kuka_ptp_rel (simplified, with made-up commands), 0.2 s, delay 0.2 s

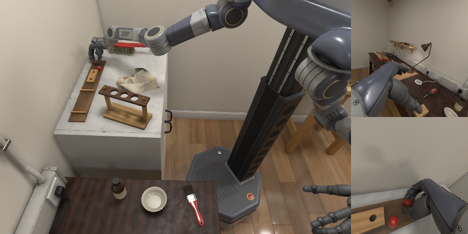R joints 24 67 87 38 -48 -33 -11, 574 -657 24, 30 6 -95, 43 -90 8, 17, tips 15 27 125, 24 59 125, 7 59 126, -10 40 66, -21 39 59. L joints -11 -40 92 116 109 -68 -9, 254 441 233, 71 -45 -54, -67 -66 -33, 96, tips 15 12 123, 21 -106 124, 4 -106 125, -13 -107 122, -28 -104 102. Torso joints 687. Base. Camera 657 467 779, -31 -58 -75, -90 43 4

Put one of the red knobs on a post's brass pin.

R: PTP_REL {A1 -0.30, A2 0.16, A3 0.00, A4 0.58, A5 0.13, A6 -0.36, A7 -0.17}
R: GRIP(0.3)
R: SET_thumb({thumb_x 0.0, thumb_y 1.8, thumb_z -1.0})
R: SET_index({index_x -0.2, index_y -1.4, index_z -1.0})
R: SET_middle({middle_x 0.0, middle_y -1.7, middle_z -0.5})
R: SET_ring({ring_x 0.0, ring_y 0.0, ring_z -1.7})
R: SET_little({little_x 0.0, little_y 1.0, little_z -1.2})
